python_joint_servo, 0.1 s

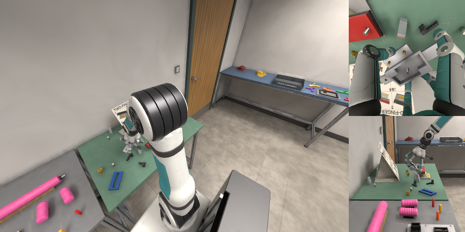R joints 15 7 130 -4 15 -31, 546 -137 136, 45 -14 -88, 85 37 38, 78, tips 0 -52 147, 88 -29 145, 24 38 146, -23 38 146, -89 -29 145. Torso joints 673. Base. Camera -7 117 771, 47 -63 -63, -80 -60 0
arm.servo_j([0.266, 0.114, 2.274, -0.078, 0.258, -0.538])
arm.gripper.move(0.078)
arm.move_thumb(0.000, -0.052, 0.147)
arm.move_index(0.088, -0.029, 0.145)
arm.move_middle(0.024, 0.038, 0.146)
arm.move_ring(-0.023, 0.038, 0.146)
arm.move_little(-0.089, -0.029, 0.145)
torso.move(0.673)
base.move(0.000, 0.000, 0.000)

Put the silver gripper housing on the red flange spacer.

arm.servo_j([0.362, 0.073, 2.266, -0.086, 0.368, -0.447])
arm.gripper.move(0.063)
arm.move_thumb(0.000, -0.017, 0.135)
arm.move_index(0.089, -0.029, 0.145)
arm.move_middle(0.032, 0.011, 0.140)
arm.move_ring(-0.033, 0.012, 0.139)
arm.move_little(-0.090, -0.029, 0.145)
